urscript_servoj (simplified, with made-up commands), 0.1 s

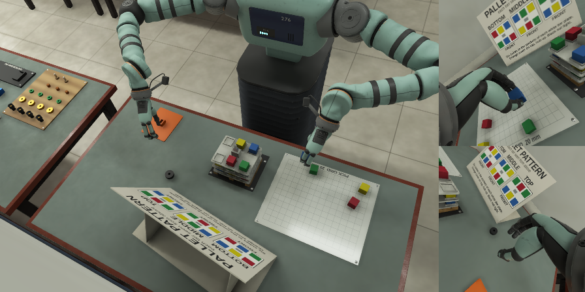R joints 66 76 -54 105 94 -60 46, 560 -248 149, -5 14 -99, 94 33 0, 38, tips 12 13 105, 18 64 105, 3 64 105. L joints 59 85 -56 134 70 -71 103, 462 232 127, 1 -21 -98, -100 -7 0, 20, tips 13 -23 104, 18 -55 105, 4 -55 105. Torso joints 205. Base. Camera 1018 314 1008, -46 -32 -83, -44 89 -11
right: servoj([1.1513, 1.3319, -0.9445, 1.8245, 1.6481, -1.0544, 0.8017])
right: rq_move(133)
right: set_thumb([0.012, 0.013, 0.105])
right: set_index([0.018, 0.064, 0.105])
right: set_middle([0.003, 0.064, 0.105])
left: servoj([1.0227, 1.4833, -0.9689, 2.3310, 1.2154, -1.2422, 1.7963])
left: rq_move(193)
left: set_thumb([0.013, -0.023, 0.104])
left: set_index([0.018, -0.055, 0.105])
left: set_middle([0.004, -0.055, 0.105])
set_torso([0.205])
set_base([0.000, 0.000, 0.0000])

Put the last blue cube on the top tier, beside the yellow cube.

right: servoj([1.1504, 1.3328, -0.9439, 1.8247, 1.6490, -1.0530, 0.8004])
right: set_thumb([0.013, 0.013, 0.105])
right: set_index([0.018, 0.065, 0.105])
left: servoj([1.1291, 1.3143, -0.9918, 2.3175, 1.2666, -1.4281, 1.9106])
left: rq_move(239)
left: set_thumb([0.015, -0.045, 0.096])
left: set_index([0.017, -0.040, 0.100])
left: set_middle([0.004, -0.048, 0.102])
set_base([0.000, 0.000, -0.0002])
